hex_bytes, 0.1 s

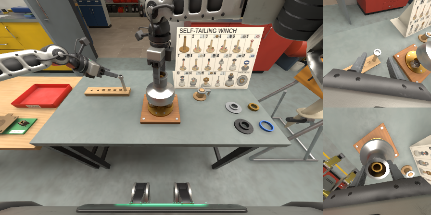R -6 257 382, 0 100 0, 34 0 94, 58. L -254 304 482, 48 67 57, 76 0 -65, 58. Base. Head 0 50. Camera 470, 0 77 64, 100 0 0

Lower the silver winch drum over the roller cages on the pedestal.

8037F387080080080091A80080080080080080077F800800800800800
